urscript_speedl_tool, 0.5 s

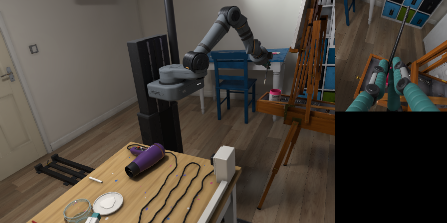R 595 450 1576, 54 58 61, 67 -73 11, 12. Base. Camera 673, -5 40 92, 99 13 0

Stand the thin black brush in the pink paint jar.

speedl(in_tool([-0.010, 0.105, 0.180, -0.31, 0.22, 0.09]), a=5)
rq_move(254)
set_base([0.000, 0.000, 0.000])
